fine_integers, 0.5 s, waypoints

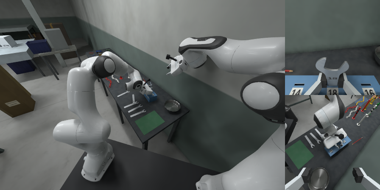R 643 9 365, 3 69 -72, 99 6 11, 80. L 723 155 105, 62 -71 -34, -75 -66 -1, 19. Camera -84 22 741, 71 20 -68, 27 -96 0
64349,949,36512,-17028,-18959,-7927,8000,72330,15495,10458,20389,-9306,14407,1933

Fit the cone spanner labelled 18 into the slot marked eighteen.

64347,930,36541,-17031,-18963,-7932,8000,72333,15459,10485,20536,-9352,14233,3856
